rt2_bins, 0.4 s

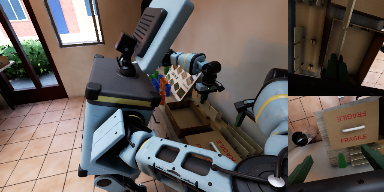R 448 -302 298, 0 1 -100, 1 100 1, 110. L 504 47 190, 0 0 -100, -100 0 0, 2. Base. Camera 33 -536 689, 16 82 -56, 98 -21 -3

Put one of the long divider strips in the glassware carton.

0 128 128 128 128 128 128 0 100 98 130 127 128 125 255 128 128 128
